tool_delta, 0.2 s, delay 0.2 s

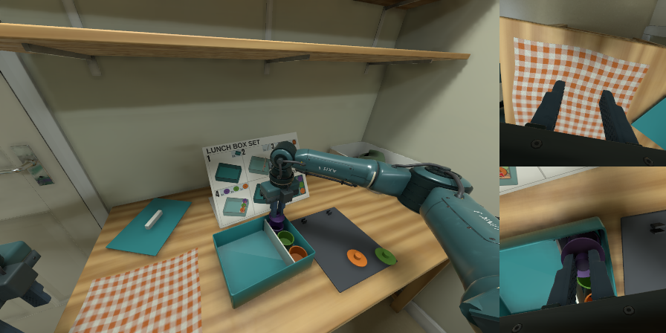R 89 401 402, -1 100 1, 91 0 41, 15. L -366 352 115, 0 100 1, -31 -1 95, 42. Base. Camera 501, 0 49 87, 100 0 0

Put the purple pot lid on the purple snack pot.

R499501538500500500485 L500500500
